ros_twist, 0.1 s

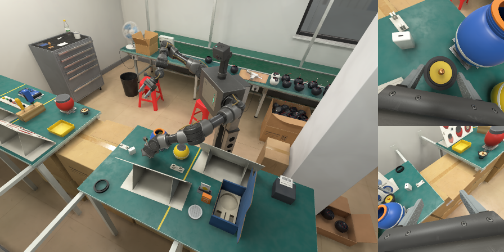R 584 -256 280, 74 20 -64, 26 -97 0, 89. L 642 169 71, -4 -57 -82, -100 8 0, 79. Base. Camera 750 1039 1140, -30 -66 -68, -93 37 5

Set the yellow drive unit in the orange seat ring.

right_twist: {linear: {x: 0.000, y: 0.000, z: 0.000}, angular: {x: 0.00, y: 0.00, z: 0.00}}
right_gripper: {position: 0.089}
left_twist: {linear: {x: -0.098, y: 0.004, z: 0.172}, angular: {x: -0.02, y: 0.01, z: 0.56}}
left_gripper: {position: 0.070}
cmd_vel: {linear: {x: 0.000, y: 0.000}, angular: {z: 0.00}}
